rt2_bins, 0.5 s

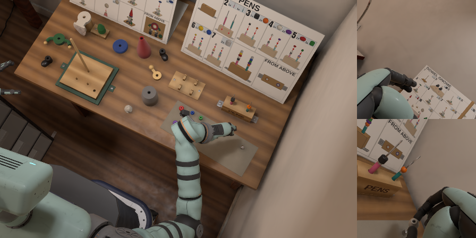R 510 -332 83, 10 -21 -97, 61 -76 23, 4, tips 15 27 90, 15 49 92, 5 37 56. L 350 329 210, 72 -69 -1, -69 -72 -9, 81, tips 13 10 103, 18 -89 104, 3 -89 105. Base. Camera 141 -353 1368, 26 13 -96, 44 -90 -1

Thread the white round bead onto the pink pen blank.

0 161 136 148 175 89 82 255 129 129 128 129 127 127 128 129 126 128 128 128 128 128 128 0 128 128 128 128 128 128 128 128 128 128 128 128
